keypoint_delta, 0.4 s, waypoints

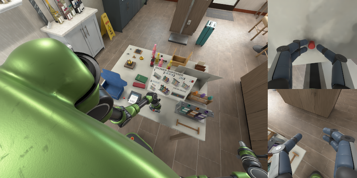R 688 702 -24, 75 65 13, 16 0 -99, 57, tips 0 -38 146, 12 37 146, -12 36 146. L 207 984 336, 0 100 0, 79 0 -62, 24, tips 0 20 144, 12 -21 145, -12 -21 145. Base. Camera 1008, 0 86 51, 100 0 0

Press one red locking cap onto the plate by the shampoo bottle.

R500500500499500504500500495t500500500i500500500m500500500 L500503499504501499497501504t500501502i500502501m500502501 B500500500
